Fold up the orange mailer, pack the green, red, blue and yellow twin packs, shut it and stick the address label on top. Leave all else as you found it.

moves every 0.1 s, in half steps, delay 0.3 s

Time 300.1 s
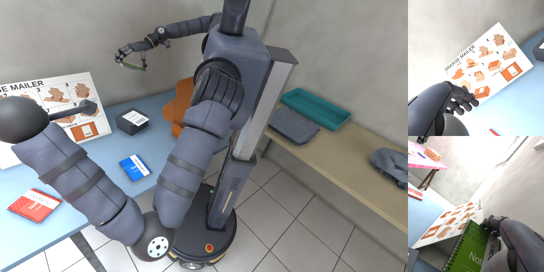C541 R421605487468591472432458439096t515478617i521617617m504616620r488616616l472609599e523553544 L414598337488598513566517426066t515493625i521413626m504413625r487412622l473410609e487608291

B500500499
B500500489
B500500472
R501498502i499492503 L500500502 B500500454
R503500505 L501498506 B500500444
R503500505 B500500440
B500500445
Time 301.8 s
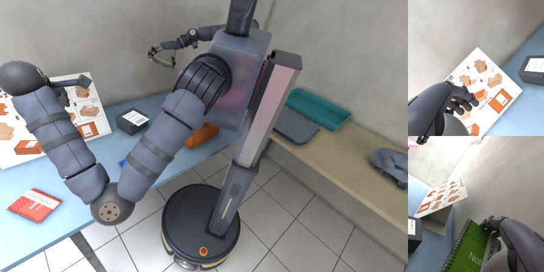C541 R458606514462591483417458462096t515477617i521617617m504616620r488616617l472609599e573553539 L407599372493599516541517410066t515493625i521413626m504413625r487412622l473410609e464608307

R501496496 B436503446
B437503448
B441503449
R498500500 B447503455
Rt495513504r501492503 L496502499 B455502462
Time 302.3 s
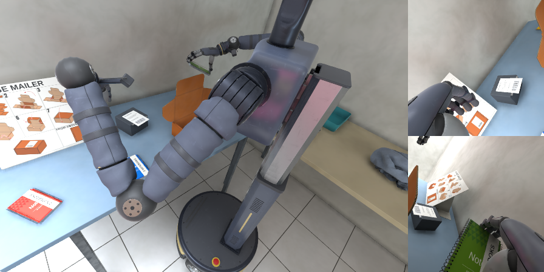C541 R511606513459591490412458479096t516478617i521617617m504616620r487616617l472609599e627553516 L433598385496599517523517404066t515493625i521413626m504413625r487412622l473410609e476608310

B464501471
B475501480
R493502503 L494502501 B487501490
R493502503
L493504503
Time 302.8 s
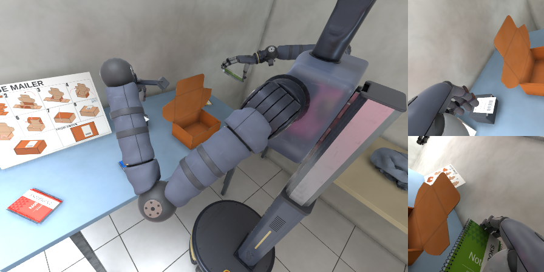C541 R554605505458591497410458493096t515477617i521617617m504616620r487616617l472609599e669553489 L457597391498598517507517402066t515493625i521413626m504413625r487412622l473410609e487608310

R495502503
hold
hold
R502500499 L502500499 B500500500
R500508500e500508500 L500510500e500510500
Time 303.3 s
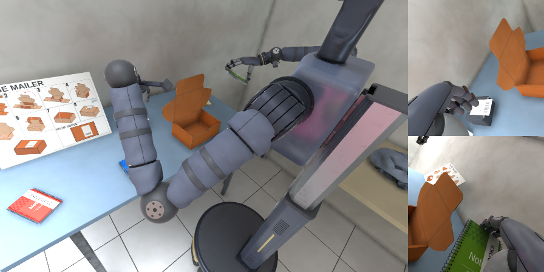C541 R557606504458591498409458495096t515477617i521617617m504616620r487616617l472609599e673553486 L459598391499599517506517402066t515493625i521413626m504413625r487412622l473410609e488608310

R498524501i500493502m501489503r501491503e500524500 L498524501e500524500
R500538500e500536500 L498538500e500536500
R500546500e500542500 L500548500e504544499
R502548500e500544502 L502550500e505546497
R500546500e500544500 L502546500e502544499
